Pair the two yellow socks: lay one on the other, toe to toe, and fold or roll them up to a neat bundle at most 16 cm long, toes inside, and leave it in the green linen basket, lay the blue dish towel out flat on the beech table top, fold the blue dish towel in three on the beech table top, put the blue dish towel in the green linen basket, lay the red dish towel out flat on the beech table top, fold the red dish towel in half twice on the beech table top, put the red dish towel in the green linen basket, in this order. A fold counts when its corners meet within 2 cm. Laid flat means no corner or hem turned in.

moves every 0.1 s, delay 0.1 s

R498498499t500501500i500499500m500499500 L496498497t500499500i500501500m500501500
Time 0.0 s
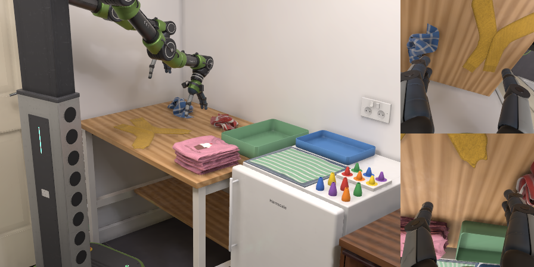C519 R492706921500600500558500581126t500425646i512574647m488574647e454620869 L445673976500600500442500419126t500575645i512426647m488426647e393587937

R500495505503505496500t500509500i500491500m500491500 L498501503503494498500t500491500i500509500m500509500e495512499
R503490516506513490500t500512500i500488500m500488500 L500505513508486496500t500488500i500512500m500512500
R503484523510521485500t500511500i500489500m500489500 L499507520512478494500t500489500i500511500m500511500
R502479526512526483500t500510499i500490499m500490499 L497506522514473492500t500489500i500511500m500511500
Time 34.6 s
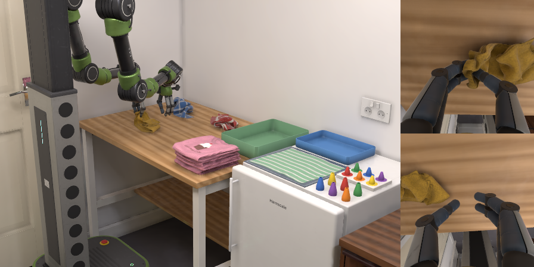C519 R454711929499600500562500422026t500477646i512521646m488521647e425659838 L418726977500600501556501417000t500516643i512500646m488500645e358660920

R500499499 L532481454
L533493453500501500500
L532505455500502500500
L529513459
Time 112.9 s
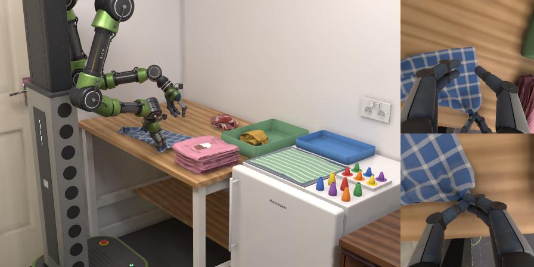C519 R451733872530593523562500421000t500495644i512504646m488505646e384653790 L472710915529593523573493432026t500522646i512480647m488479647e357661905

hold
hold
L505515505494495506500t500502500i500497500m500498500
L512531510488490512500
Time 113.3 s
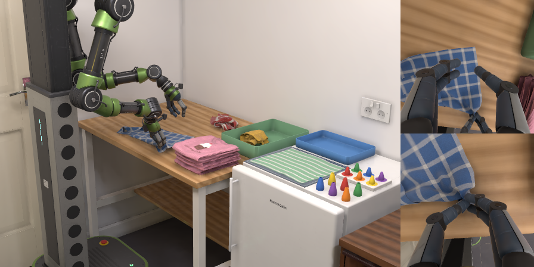C519 R450733872530593523562500421000t500495644i512504646m488505646e384653790 L473710915528593522574494433026t500522646i512479647m488479647e358661905

L517543514484487517500
L519547515483486518500
L516544514484488516500
L512539511487490513500
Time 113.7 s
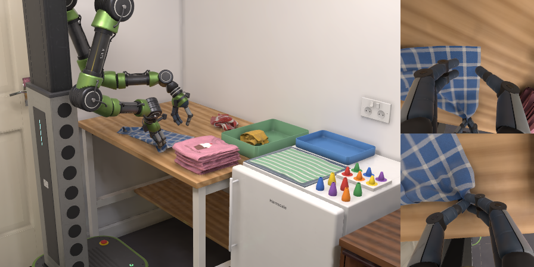C519 R451733872530593523562500421000t500495644i512504646m488505646e384653790 L478725920507599507584498445030t500524646i512477647m488477647e375657909

L506532507492493508500
L502526503
L500523501
L499520500
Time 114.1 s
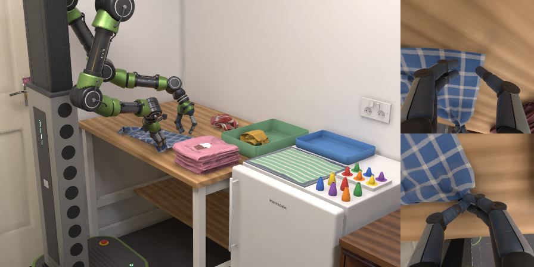C519 R450733872530593523562500421000t500495644i512504646m488505646e384653790 L480735921500600500587500450030t500524646i512477647m488477647e384653912

L500514500
hold
hold
L498502500
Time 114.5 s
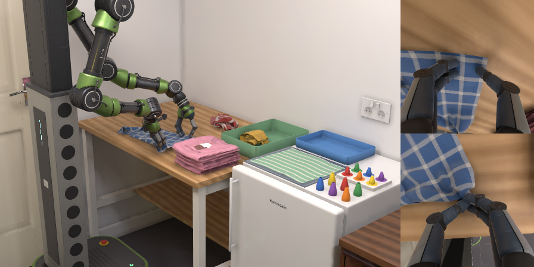C519 R450733872530593523562500421000t500495644i512504646m488505646e384653790 L480738921500600500587500451030t500524646i512477647m488477647e386652912

hold
hold
L498503500t500495500i500505500m500505500
L498504500
Lt500495500
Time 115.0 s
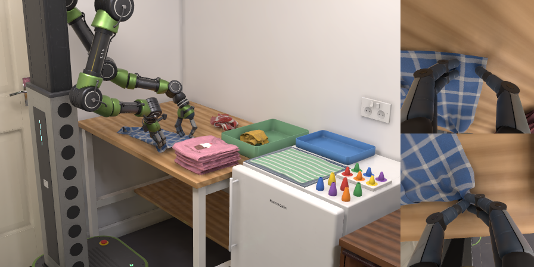C519 R450733872530593523562500421000t500495644i512504646m488505646e384653790 L480738921500600501587500451024t500521646i512479646m488480646e386652912

Lt500495500i500504500m500505500
L498504499t500495500i500504500m500504500
Lt500495500i500504500m500504500
Lt500495500i500504500m500504500
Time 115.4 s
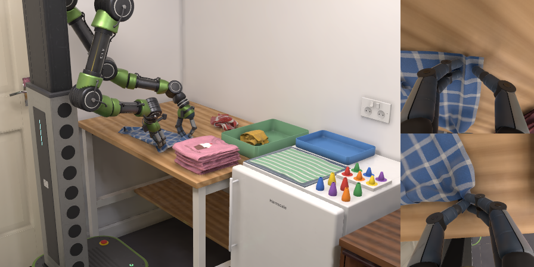C519 R450733872530593523562500421000t500495644i512504646m488505646e384653790 L480738921500600500587500451015t500516646i512484646m488484646e386652912

Lt500495500i500504501m500504501
Lt500495500m500504501
Lt500495500i500504500m500504500
Lt500495500i500504500m500505500
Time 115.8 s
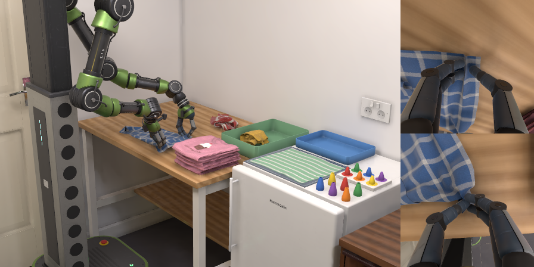C519 R450733872530593523562500421000t500495644i512504646m488505646e384653790 L480738921500600501587500451005t500511645i512488646m488489646e386652912

Lt500495500i500504500m500505500
Lt500495500i500504500
Lt500495500i500504500m500505500
Lt500499500i500505500m500505500
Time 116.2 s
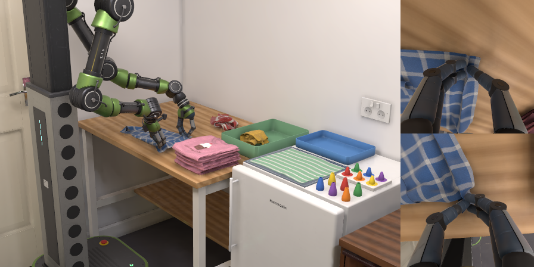C519 R450733872530593523562500421000t500495644i512504646m488505646e384653790 L480738921501600500587500451000t500508646i512490647m488492647e386652912

Li500505500m500506500
Li500506499m500501499
Lt500485493i500510495m500510495
Lt500473485i500518490m500519490
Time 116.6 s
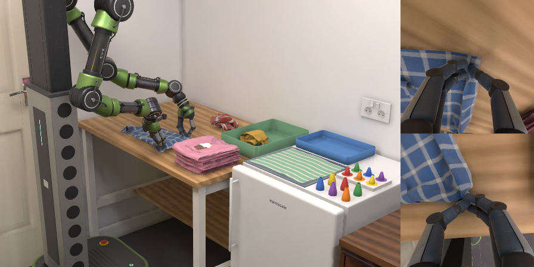C519 R450733872530593523562500421000t500495644i512504646m488505646e384653790 L480738921501600500587500451000t500508646i512493647m488494647e386652912

Lt500466477i500524485m500525485
Lt500468478i500524486
hold
hold
R507491506495500507500 L495491505499501501500
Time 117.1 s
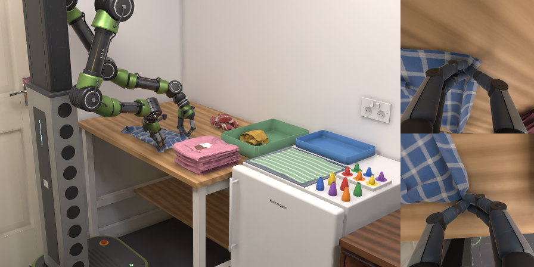C519 R450733872529593523562500421000t500495644i512504646m488505646e384653790 L480739921501600500587500450000t500505644i512494646m488495646e386652912

R515481512490500513500 L493478511499503501500
R523473517486500518500 L493465516i500523487
R525469519485500519500 L493458518500504500500
R526465519486500516500 L493455520502504499500
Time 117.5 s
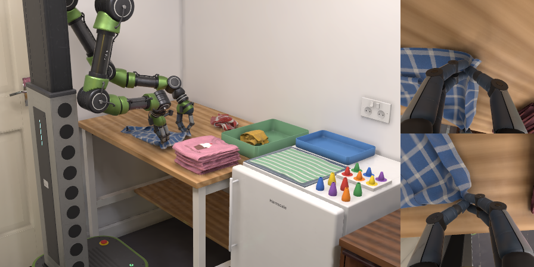C519 R456727876514598512562501421000t500495644i512504646m488505646e394659800 L479730925500600500585500448000t500505644i512494645m488495646e382654913

R527461520490500511500 L492453521504505496500
R528457520498500501500i500477486 L491452523508505492500
R529454522506500491500 L490450525512506487500m500524487
R530450523512500485500 L490448526515507484500
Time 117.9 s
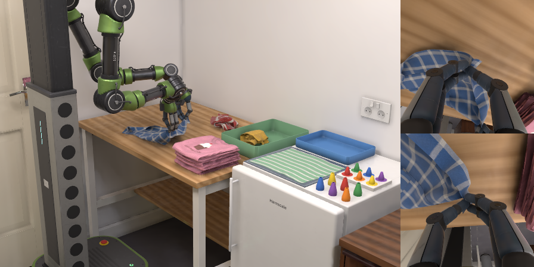C519 R465714883509599507562500421000t500495644i512504646m488505646e405661809 L477715933508599507582497443000t500505644i512494645m488495646e375657913

R530448524514500482500 L489447528516507482500
R531446525515500481500 L490445528516506482500
R532445526515500481500 L491444528516506483500m500524486
R532442528514500482500 L492442526516506484500
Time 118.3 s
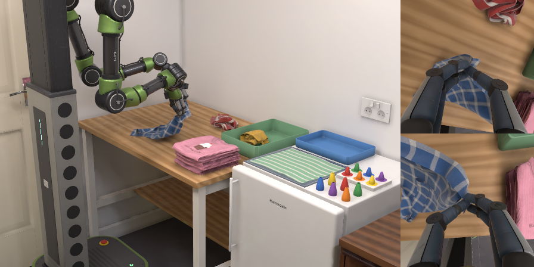C519 R476697891528593522562500421000t500495644i512504646m488505646e406662810 L474697942529593522577492436000t500505644i512494645m488495646e365660911

R532439530513500483500 L492441525516506486500
R532438531512500484500 L492439523515505487500
R531437532512500484500 L492438522515505487500
R530436532512500484500 L493437521515505487500i500522488
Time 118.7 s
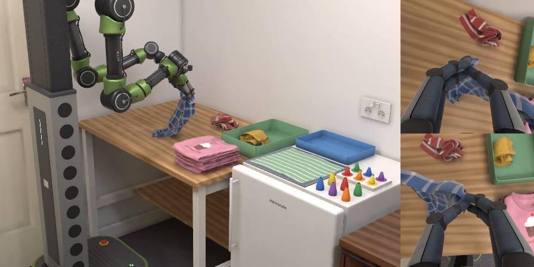C519 R488674903546581536562500421000t500495644i512504646m488505646e412662816 L472675952546581536570492429000t500505644i512495645m488495646e360661910

R528436532512500485500 L494436521515505487500
R526434532512500485500 L496435521515505488500
R524434531511500486500 L498433521514504489500
R522432530511500486500 L500432521514504490500
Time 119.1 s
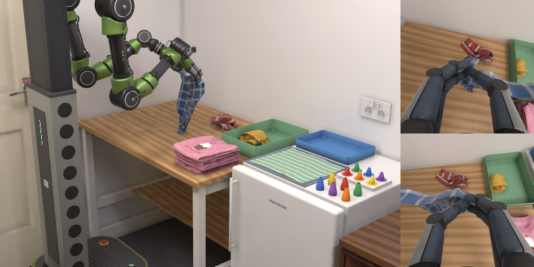C519 R496656912557569544562500421000t500495644i512503645m488505646e421661823 L471657958557569544566494425000t500504644i512495645m488495646e360660911

R521431530511500487500 L502431521514504490500
R519431530510500487500 L503431520514504490500
R517434528510500488500 L503434519513503490500
R512452520507500491500 L502452513509502493500
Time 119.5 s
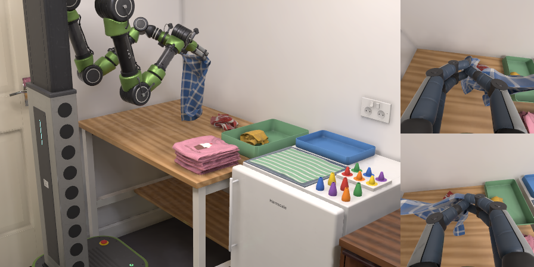C519 R503634922566555551562500421000t500495644i512503645m488505646e431659834 L473635965566555551562498422000t500504644i512495645m488495646e367658916

R506472511 L500473507
hold
hold
Ri500478487 L499498499501500500500
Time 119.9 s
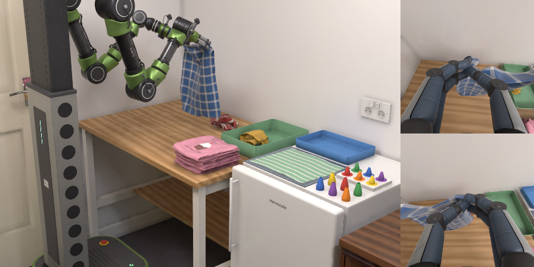C519 R505627925568551553562500421000t500495644i512503645m488505646e433657837 L473628967568551553561500421000t500504644i512495645m488495646e369658918

hold
hold
hold
hold
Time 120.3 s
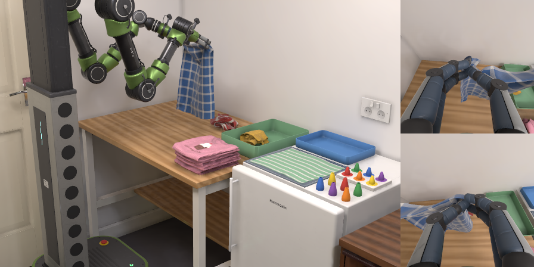C519 R505627926568550553562500421000t500495644i512503645m488505646e433657837 L473628967568551553561500421000t500504644i512495645m488495646e370658918

hold
hold
hold
hold
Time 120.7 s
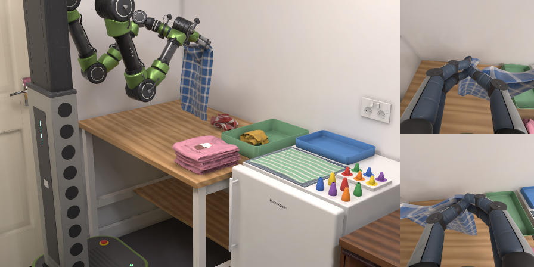C519 R505627925568550553562500421000t500495644i512503645m488505646e433657837 L473628967568551553561500421000t500504644i512495645m488495646e370658918

hold
hold
hold
hold
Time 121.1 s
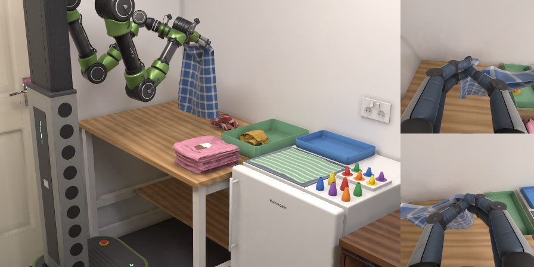C519 R505627925568551553562500421000t500495644i512503645m488505646e433657837 L473628967568551553561500421000t500504644i512495645m488495646e370658918

hold
hold
hold
hold
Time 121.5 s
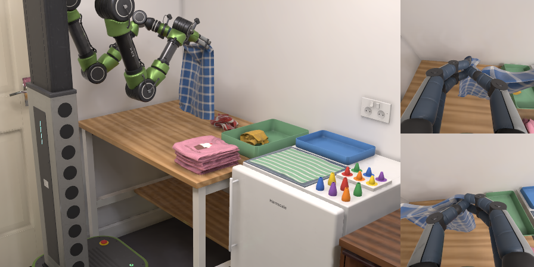C519 R505627925568550553562500421000t500495644i512503645m488505646e433657837 L473628967568551553561500421000t500504644i512495645m488495646e370658918

hold
hold
R490521492501500499500 L490520492501500499500
R481543485502500499500 L480540485502500498500
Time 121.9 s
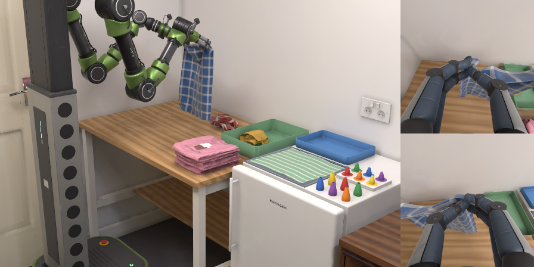C519 R505628925568550553562500421000t500495644i512503645m488505646e432658836 L473629967568551553561500421000t500504644i512495645m488495646e368658917

R471559478 L471556478
R466562473 L466560474501500499500
R463562471498500502500 L463560472499500502500
R463562471496500505500 L462561471496500505500
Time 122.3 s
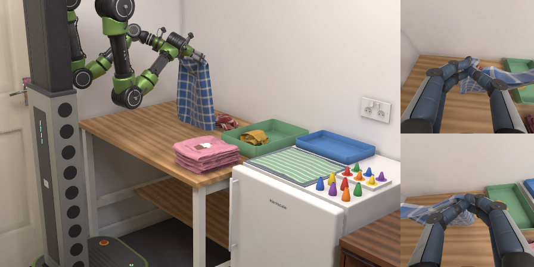C519 R495647918568550554562501421000t500495644i512503645m488505646e416662819 L463648959568550553561500421000t500504644i512495645m488495646e349662906

R462561471494500507500 L462560471494500508500
R461560470493500508500 L461560470493500509500
R460558468493500509500 L460558469493500509500
R458556467493500509500 L458557467493500509500
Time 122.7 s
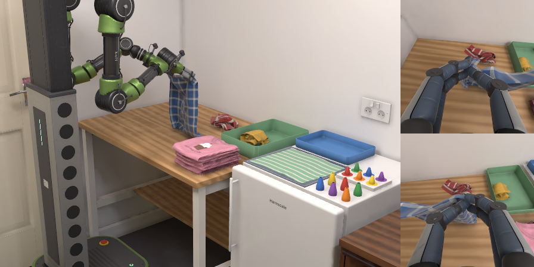C519 R483667908564559550562500421000t500495644i512503645m488505646e403661805 L451667950564559550561500421000t500504644i512495645m488495646e332661896

R457555466493500509500 L456555467493500509500
R456555466493500509500 L456555466493500509500
R457555466493500509500 L456555467493500509500
R457555466493500510500 L457555467493500510500
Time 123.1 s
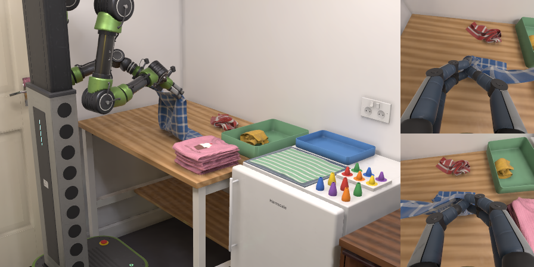C519 R469685897557568545561500421000t500495644i512503645m488505646e393657792 L437686939557569545561500421000t500504644i512495645m488495646e318657890

R458555467492500511500 L457555468492500511500
R458556467491500512500 L458555467491500512500
R459556468490500512500 L458556468490500512500
R459556468490500513500 L459556468490500513500t500471480
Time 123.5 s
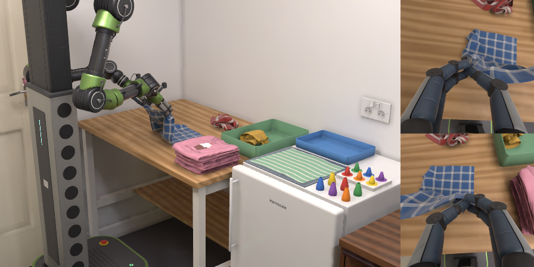C519 R454706886547580537561500421000t500495644i512503645m488505646e388652783 L421706927547580537561500421000t500504644i512495645m488495646e307652887

R460555469490500513500 L460555469490500513500
R461552470489500513500 L461552470490500513500
R465545473490500513500 L465545473490500512500
R469538476491500512500 L469538477491500512500
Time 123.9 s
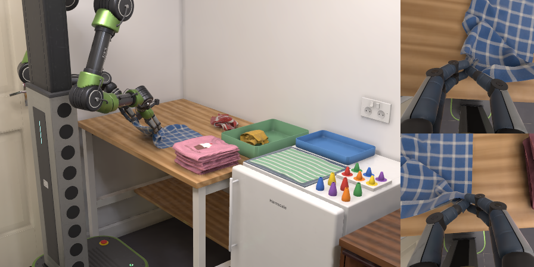C519 R443721877536589528561500421000t500495644i512503645m488505646e388650777 L410721918536589529561500421000t500504644i512495645m488496646e301650887

R472532478491500512500 L472532479491500512500
R473530479491500512500 L473530479491500512500
R474528479491500512500 L473528480491500512500
R475526480491500511500 L475527481491500511500
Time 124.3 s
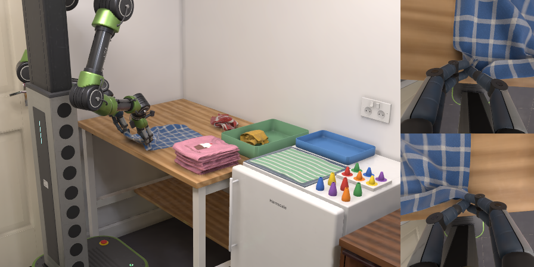C519 R433731870524595520561501421000t500495644i512504646m488505646e388649776 L401731911524595520561501421000t500504644i512495645m488496646e300649888

R482519486493500508500 L482519486493500508500
hold
R496504497
L499501499
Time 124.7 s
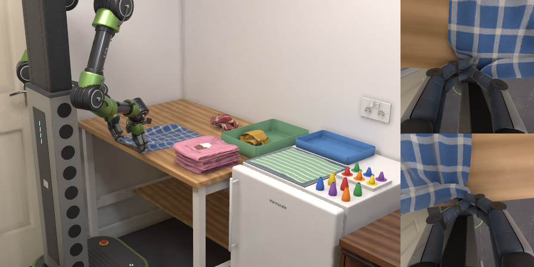C519 R429736866518597514561500421000t500495644i512504646m488505646e389649776 L396736908518597514561500421000t500504644i512495645m488496646e300649888

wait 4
R501500501 L501500500
hold
hold
hold
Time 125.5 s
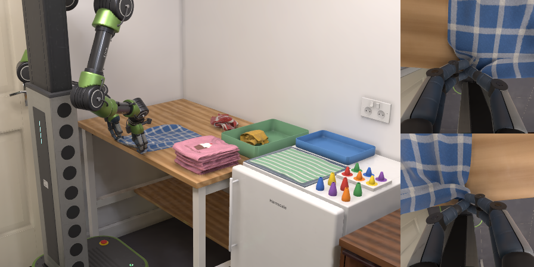C519 R429736866518597514561500421000t500495644i512504646m488505646e389649776 L396736908518597514561500421000t500504644i512495645m488496646e300649888

hold
Rt500525484i500481489m500480489 Lt500474483i500519490m500520489
Rt500509493i500495495m500494495 Lt500491493i500505496m500506496
Rt500489500i500512500m500511500 Lt500511500i500489500m500489500
Rt500482502i500518501m500517501 Lt500519501i500483501m500483501
R500501500t500479503i500519502m500518502 Lt500521502i500482502m500481501
Rt500487502i500512501m500512501 Lt500513502i500489502m500487502
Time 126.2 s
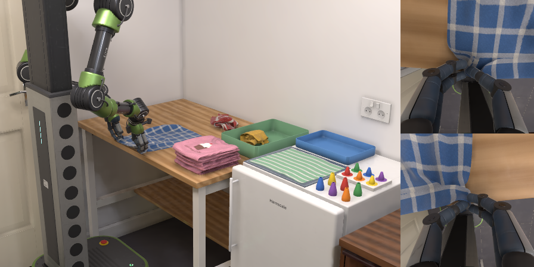C519 R429736866518597514561500421013t500484644i512515646m488515646e389649776 L397736908518597514561500421014t500516644i512485645m488485646e300649888

Rt500495500i500504500m500504500 Lt500504501i500496501m500495501
hold
Rt500501500m500499500 Lt500499500m500501500
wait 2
R507485505502491493500t500501500i500499500 L506485505507508497500t500499500i500501500m500502500
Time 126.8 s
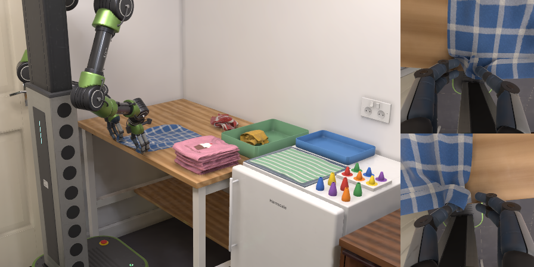C519 R429736866518597514561500421028t500477645i512522646m488522646e389649776 L397736908518597514561500421029t500523646i512478647m488477647e300649888

R514471511504482486500t500507498i500495499m500495499 L514471511513517493500
R523463517504474481500t500503499i500499500m500499500 L522464518517524492500t500499500
R529466520501471480500t500508498i500495499m500495499 L528466523518528494500i500501500
R533472523498470481500t500497501i500501501m500501501 L531473526519530498500
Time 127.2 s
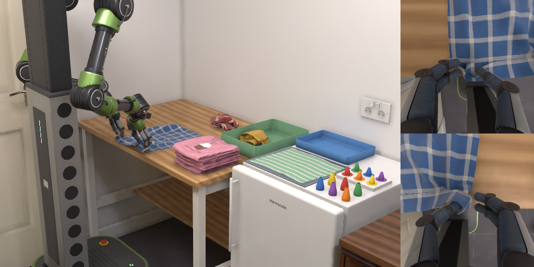C519 R434728870528594522575493434022t500481644i512520646m488520646e389650777 L401728911527594522546508412027t500523646i512478647m488479647e301649888

R534477524495470482500 L532478527519531501500
R536481525493469482500 L534482528519531503500
R538484526492469482500 L535484529519531503500
R538486527492469482500 L536487529519531504500
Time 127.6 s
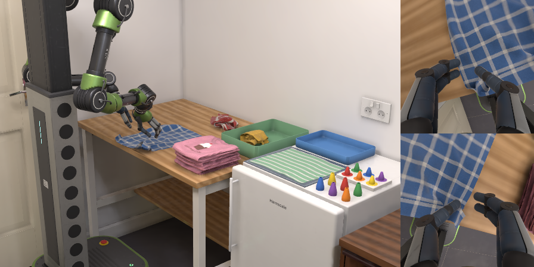C519 R445721878538588529589473464025t500478645i512520647m488520647e393655786 L412721920537588531514527405026t500522646i512479647m488479647e311655890

R538489527491469482500 L536489529519531504500
R538492528490469483500 L537492530519531506500
R539495529488470483500 L537495531520530508500
R539498530486470483500 L538498531520530510500
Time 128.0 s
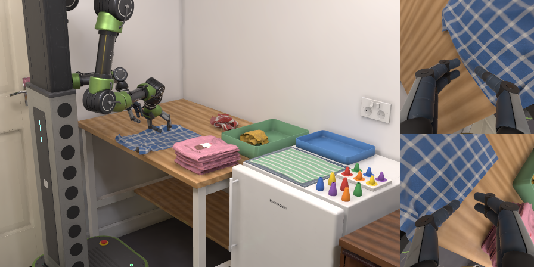C519 R458717887544583535588453499025t500478645i512520647m488521647e400659798 L424717930544583535480547414026t500522646i512479647m488479647e325659895

R539501530485470483500 L538501530520530511500
R538502530485470483500 L538502530520530511500
R535503528486472484500 L536503527518528510500
R524502520489480489500 L525502519513520507500
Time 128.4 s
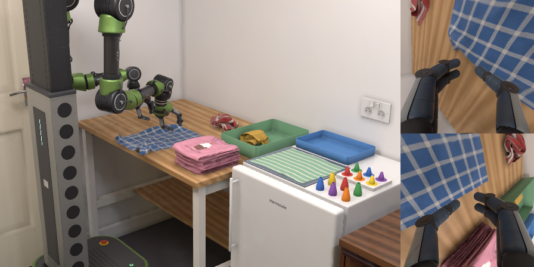C519 R471718897547580538572440535025t500478645i512520647m488521647e410662811 L436718940547580537448560438026t500522646i512479647m488479647e340662901

L513501510
R504499503 L504499504504504502500
L500499500
hold
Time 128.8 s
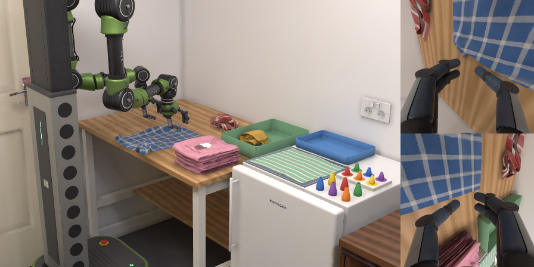C519 R475718901548579538562439549025t500478645i512520647m488521647e412662815 L441718944548579538438562452026t500522646i512479647m488479647e344662903

hold
R515507511501500499500 L511507510500500499500
R530513521 L523513521
R542518530501500498500 L532518530500500498500
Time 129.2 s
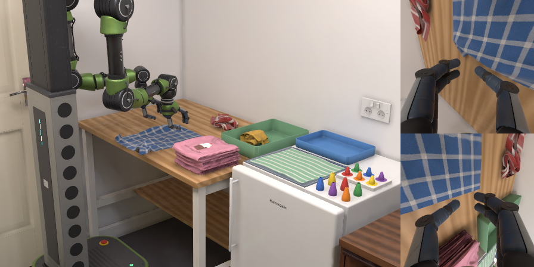C519 R477719902548579538562438548025t500478645i512520647m488521647e415662819 L443719945549578539438562452026t500522646i512479647m488479647e347662904

R547520533501500498500 L535520533501500498500
R548520534501500498500 L536520533
R546520532501500498500 L534519532
R536520526 L528519525501500499500
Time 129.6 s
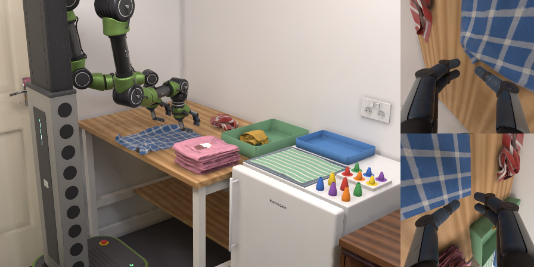C519 R493726913550577539561437548025t500478645i512520647m488521647e425660833 L455726956550577539439563452026t500522646i512479647m488479647e360661910

R526520518501500499500 L519520518
R514520510 L511521510
R507519504 L504520504
R502514501 L501513501500500499500
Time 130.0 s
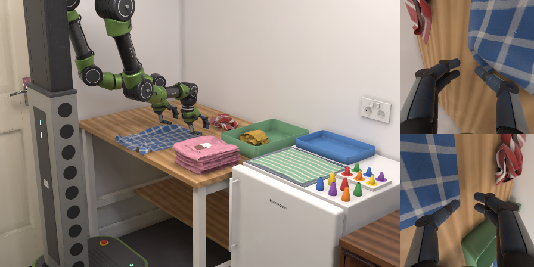C519 R501733919551577540560436547025t500478645i512520647m488521647e432657840 L461733962550577539439564453026t500522646i512479647m488479647e368659914

L499507500
hold
hold
hold
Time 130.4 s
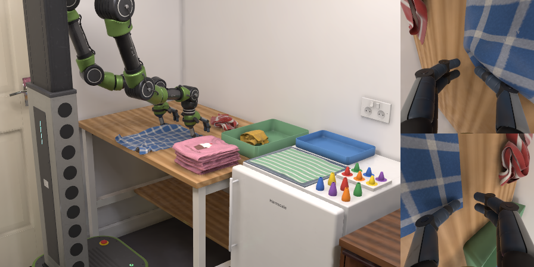C519 R502736919551576540560435547024t500479645i512520647m488521647e432657840 L461736962551577539440564453025t500522645i512479647m488479647e368659914

hold
R499500500500501500500
R500500501t500498501 L501501501
R505501504 L507501511
R510501507 L513501523t500502501
